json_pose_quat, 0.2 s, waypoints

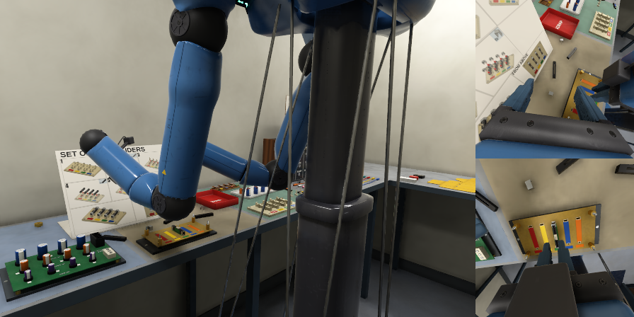R 365 87 90, 2 3 -100, 0 -100 -3, 16. L 483 150 159, 18 -69 -70, -97 -26 0, 80. Base. Camera -424 583 408, 71 -68 -15, -69 -73 2
{"right": {"position": [0.365, 0.087, 0.090], "rotation": [0.016, -1.000, 0.002, -0.010], "gripper": 0.016}, "left": {"position": [0.483, 0.150, 0.159], "rotation": [0.236, 0.731, -0.562, 0.307], "gripper": 0.080}, "base": [0.000, 0.000, 0.000]}

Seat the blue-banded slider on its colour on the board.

{"left": {"position": [0.482, 0.150, 0.159], "rotation": [0.236, 0.730, -0.562, 0.307]}, "base": [0.000, -0.014, 0.000]}
